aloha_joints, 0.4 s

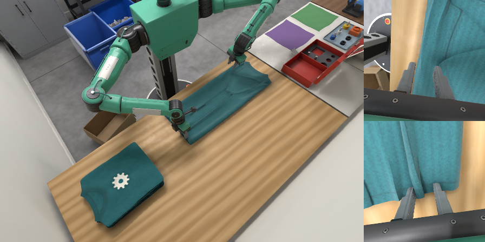R joints 89 52 -104 110 -106 69 -35, 583 -254 840, 21 3 -98, 97 11 21, 32. L joints 102 61 -112 132 99 -81 -17, 374 253 896, -22 -3 -97, 97 9 -23, 32. Torso joints 583. Base. Camera 1074 -506 1900, -46 23 -86, 55 83 -7
[1.778, 1.069, -1.947, 2.306, 1.735, -1.417, -0.292, 0.29, 1.552, 0.913, -1.810, 1.915, -1.847, 1.203, -0.613, 0.29, 0.583, 0.000, 0.000, 0.000]

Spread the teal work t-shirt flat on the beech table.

[1.808, 1.084, -1.921, 2.323, 1.758, -1.445, -0.286, 0.29, 1.551, 0.913, -1.811, 1.914, -1.849, 1.202, -0.613, 0.29, 0.583, 0.000, 0.000, 0.000]
